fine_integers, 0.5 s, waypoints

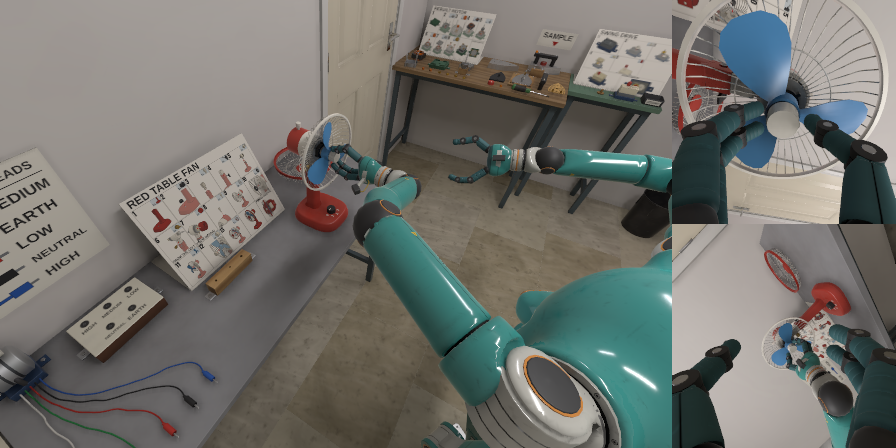R 606 -228 261, 77 58 -28, -55 38 -74, 90, tips 0 -54 145, 12 53 146, -12 53 147. L 768 98 273, 91 42 0, -10 21 97, 41, tips 0 29 146, 12 -28 147, -12 -28 147. Base. Camera 84 492 796, 60 -35 -71, -48 -88 2
60620,-22785,26058,-12791,13449,-1634,8958,0,-5392,14536,1152,5290,14649,-1151,5263,14666,76776,9828,27279,7614,15747,13496,4068,0,2940,14568,1151,-2829,14695,-1151,-2845,14682,0,0,0

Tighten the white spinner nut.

60618,-22756,26028,-12792,13447,-1634,8982,0,-5416,14533,1152,5328,14646,-1151,5266,14656,76708,9937,27175,-1975,15663,4796,4092,0,2949,14564,1151,-2920,14687,-1151,-2832,14680,8,15,0
